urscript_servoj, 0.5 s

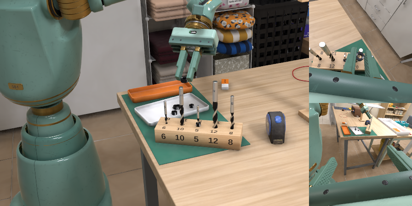R joints 63 33 -19 108 -91 101 -89, 436 -97 293, -20 94 -27, 88 30 38, 110. L joints 84 120 -81 93 149 -52 143, 366 667 165, 77 -8 -63, -10 -100 0, 18. Torso joints 263. Camera 1251 901 548, -84 -30 -44, -30 95 -7
servoj([1.0999, 0.5791, -0.3345, 1.8845, -1.5838, 1.7668, -1.5486]) # right
rq_move(0) # right
servoj([1.4600, 2.0954, -1.4077, 1.6154, 2.6014, -0.9073, 2.5007]) # left
rq_move(213) # left
set_torso([0.263])

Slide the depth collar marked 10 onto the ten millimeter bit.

servoj([1.4418, 2.0714, -1.3919, 1.6108, 2.5854, -0.8905, 2.5172]) # left
rq_move(232) # left
